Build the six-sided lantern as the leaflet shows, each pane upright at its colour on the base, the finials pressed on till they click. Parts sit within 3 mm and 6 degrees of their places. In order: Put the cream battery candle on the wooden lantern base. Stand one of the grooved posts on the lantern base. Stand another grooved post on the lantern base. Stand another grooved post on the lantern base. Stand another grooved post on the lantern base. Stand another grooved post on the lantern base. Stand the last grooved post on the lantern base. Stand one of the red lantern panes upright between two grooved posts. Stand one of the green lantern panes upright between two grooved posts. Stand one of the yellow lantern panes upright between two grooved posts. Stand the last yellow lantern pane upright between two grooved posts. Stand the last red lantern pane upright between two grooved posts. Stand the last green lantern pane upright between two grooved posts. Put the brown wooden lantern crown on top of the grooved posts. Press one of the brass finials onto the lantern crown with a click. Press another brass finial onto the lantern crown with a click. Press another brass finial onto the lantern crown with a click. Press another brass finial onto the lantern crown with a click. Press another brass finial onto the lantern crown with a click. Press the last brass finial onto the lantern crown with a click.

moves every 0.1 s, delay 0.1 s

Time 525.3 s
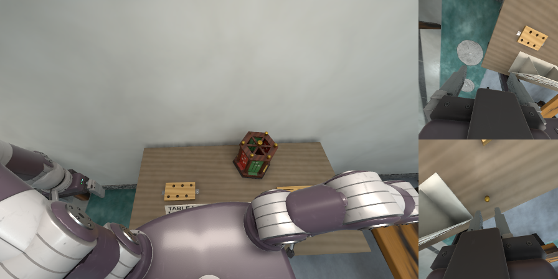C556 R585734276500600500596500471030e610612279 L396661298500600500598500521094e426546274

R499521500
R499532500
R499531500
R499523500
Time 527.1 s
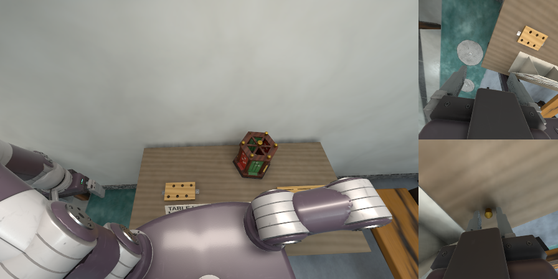C556 R584758277500600500596500471036e608634280 L396661298500600500598500521094e426546273

hold
hold
R499500500500500500464
hold
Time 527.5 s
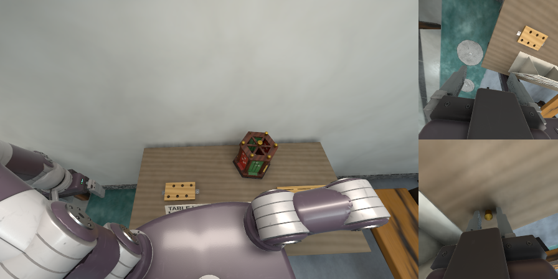C556 R584758277500600500596500471034e608635280 L396661298500600500598500521094e426546274

hold
hold
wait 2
R501490505
R504480513
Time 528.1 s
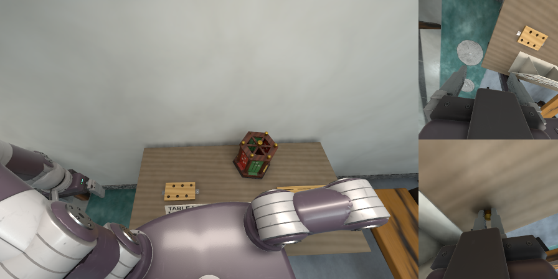C556 R584758277500600500596500471016e608635280 L396661298500600500598500521094e426546274

R507471528
R508466541
R504462548
R498460550
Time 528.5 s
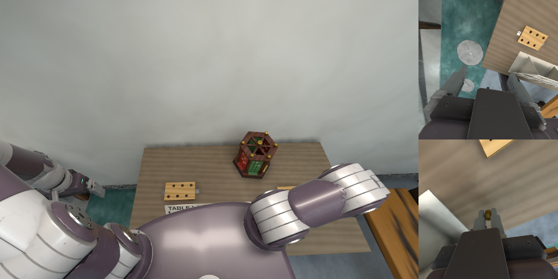C556 R587747288501600499596499471016e606623295 L396661298500600500598500521094e425546274

R493460550
R489460549
R488460548
R487459547
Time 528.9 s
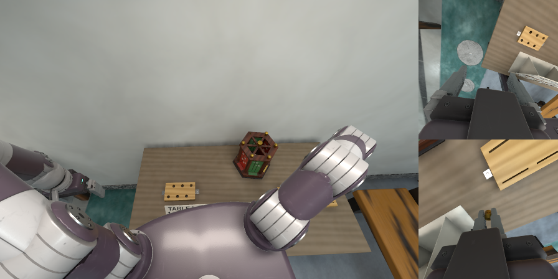C556 R586731308502600499596498471016e594605317 L396661298500600500598500521094e426546273

R487459547501500502500
R486461545
R488467537
R491473529e482476510 Le500501500
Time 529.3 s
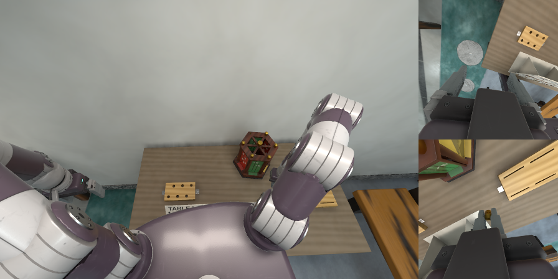C556 R581714327501600499596499471016e579587326 L396661298500600500598500521094e426546273

R493477526
R494479524
R494483520
R494486516
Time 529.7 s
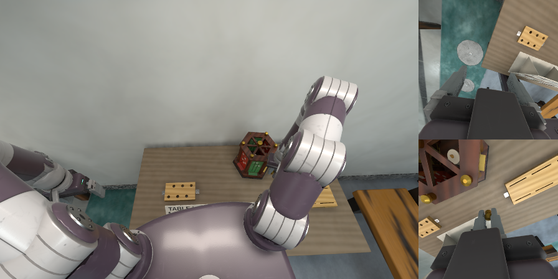C556 R577705339500600500596500471016e573578330 L396662298500600500598500521094e426547273

R495487512
R495487512
R495487513
R495486514
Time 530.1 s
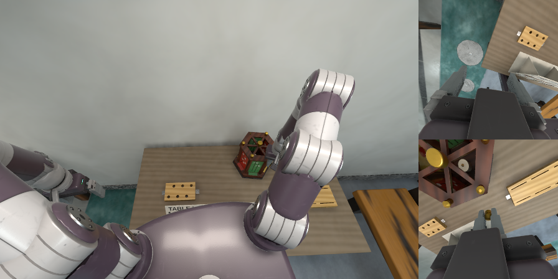C556 R575699345500600499596499471016e568574330 L396662298500600500598500521094e426547273

R492479525
R488469537
R485464546
R483465549
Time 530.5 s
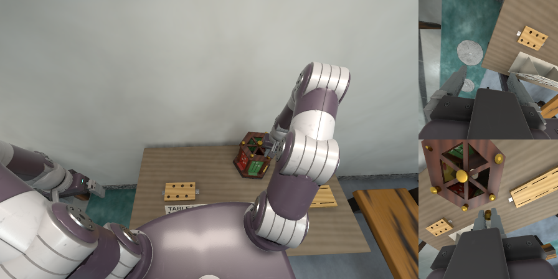C556 R572691357501600499596499471016e562569330 L396661298500600500598500521094e426547273

R483470552501500501500
R483476553
R483490553
R484507551
